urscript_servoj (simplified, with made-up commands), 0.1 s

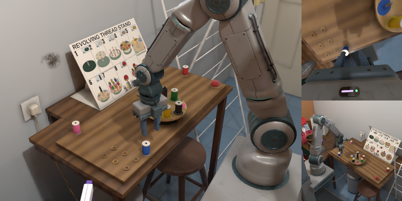R joints -21 20 -22 129 13 33 13, 434 9 884, -1 -1 -100, -41 -91 1, 42. Torso joints 487. Camera -14 781 1580, 42 -73 -54, -86 -50 0
servoj([-0.3708, 0.3522, -0.3878, 2.2538, 0.2235, 0.5800, 0.2328])
rq_move(158)
set_torso([0.487])

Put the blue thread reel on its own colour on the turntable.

servoj([-0.4043, 0.3845, -0.3596, 2.2550, 0.2492, 0.5454, 0.2706])
